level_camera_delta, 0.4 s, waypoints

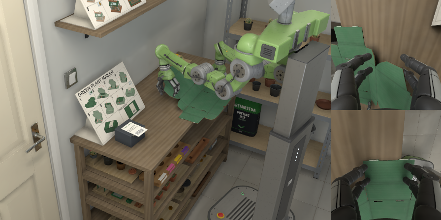R 365 1288 2288, 0 100 1, 88 0 -47, 82, tips 18 -49 147, 18 49 147, -18 50 147, -18 -47 147. L 52 1215 2045, 18 98 -9, -86 20 46, 64, tips 18 40 147, 18 -40 147, -18 -40 147, -18 40 146. Base. Camera 1306, 1 55 84, 100 -2 0

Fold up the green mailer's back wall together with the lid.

R504519496500500499501t500500500i500501501m500500501r500497502 L556451475505501510501t500500500i500500500m500500500r500500501 B500500500
